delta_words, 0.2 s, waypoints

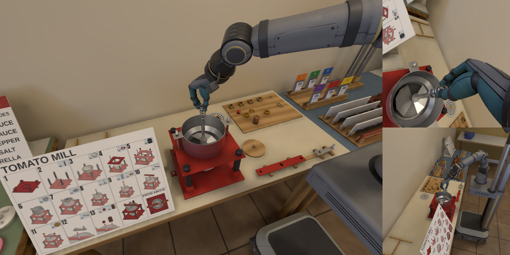R 10 326 442, 5 100 -2, -74 5 67, 11, tips 12 26 106, 16 49 106, 3 51 107. Base. Camera 1409, -4 68 73, 100 6 0

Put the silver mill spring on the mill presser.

R right 1 down 22 close 11t500514496i500497499m501491496 B500500500
